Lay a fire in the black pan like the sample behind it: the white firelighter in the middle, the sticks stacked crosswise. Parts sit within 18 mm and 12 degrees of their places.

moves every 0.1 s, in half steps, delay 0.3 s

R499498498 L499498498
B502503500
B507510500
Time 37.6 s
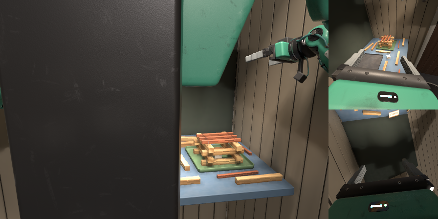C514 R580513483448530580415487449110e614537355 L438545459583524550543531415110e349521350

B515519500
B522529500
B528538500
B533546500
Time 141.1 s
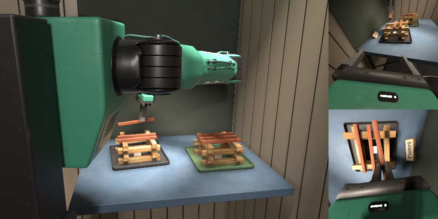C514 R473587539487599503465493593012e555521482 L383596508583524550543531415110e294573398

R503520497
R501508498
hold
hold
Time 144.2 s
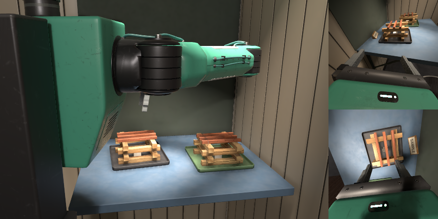C514 R476565522484599506475490596070e566512472 L383596508583524550543531415110e294573398

hold
hold
hold
hold
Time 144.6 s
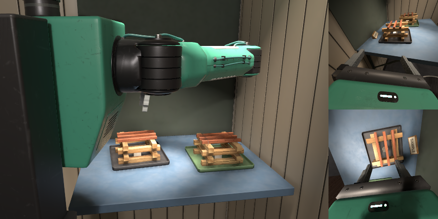C514 R477565522484599506475490596070e567512472 L383596508583524550543531415110e294573398

hold
hold
hold
hold
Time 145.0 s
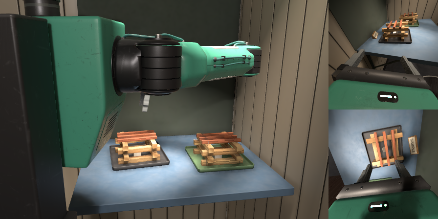C514 R477565522484599506475490596070e566512472 L383596508583524550543531415110e294573398

done
